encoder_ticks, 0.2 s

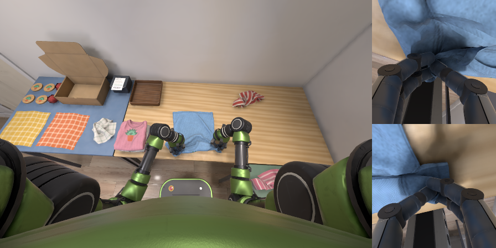R joints 7 -11 111 39 -103 109, 358 -192 34, -21 0 -98, -24 -97 5, 0, tips 0 -5 145, 12 -1 145, -12 7 147. L joints -20 -13 113 36 -86 130, 331 51 35, -21 0 -98, 24 -97 -5, 0, tips 0 3 145, 12 -7 147, -12 -6 147. Torso joints 667. Base. Head 0 63. Camera 95 0 852, 45 0 -89, 0 -100 0
2133,1921,3314,2496,878,3286,0,0,-5,145,12,-1,145,-12,7,147,1824,1902,3332,2462,1067,3529,0,0,3,145,12,-7,147,-12,-6,147,667,0,0,2048,2048,2764

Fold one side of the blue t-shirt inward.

2128,1917,3315,2496,884,3288,21,0,-23,145,12,18,146,-12,22,146,1819,1902,3329,2461,1072,3531,23,0,23,146,12,-22,147,-12,-22,147,667,0,0,2048,2049,2764
